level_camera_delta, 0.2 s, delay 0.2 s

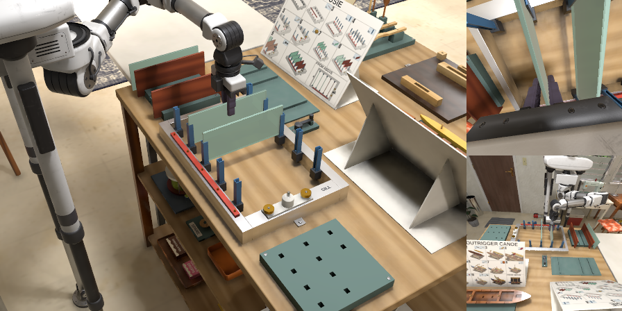R -16 864 1206, 0 100 0, 50 0 -87, 16. Base. Camera 992, 0 65 76, 100 0 0

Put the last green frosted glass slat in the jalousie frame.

R495421510500500500503 B500500500
